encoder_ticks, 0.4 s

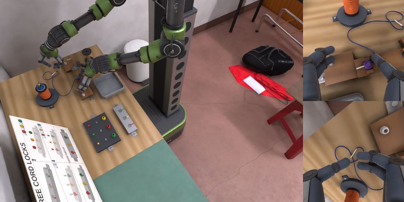R joints 1 -7 84 -34 -35 -132, 504 -267 48, 18 -4 -98, -87 46 -18, 11, tips 0 -15 130, 12 14 130, -12 13 130. L joints -40 -9 80 48 -31 56, 432 -70 51, 69 -18 -70, -35 -93 -10, 80, tips 0 49 146, 12 -48 146, -12 -48 146. Torso joints 799. Base. Camera 567 781 1018, -33 -45 -83, -81 58 0
2057,1973,3008,1666,1653,547,11,0,-15,130,12,14,130,-12,13,130,1597,1946,2953,2594,1700,2686,80,0,49,146,12,-48,146,-12,-48,146,799,0,0,2048

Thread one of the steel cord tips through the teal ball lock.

2089,1982,2985,1814,1709,337,11,0,-15,129,12,14,130,-12,14,130,1596,1948,2950,2587,1702,2691,80,0,50,146,12,-48,146,-12,-47,146,799,0,0,2048
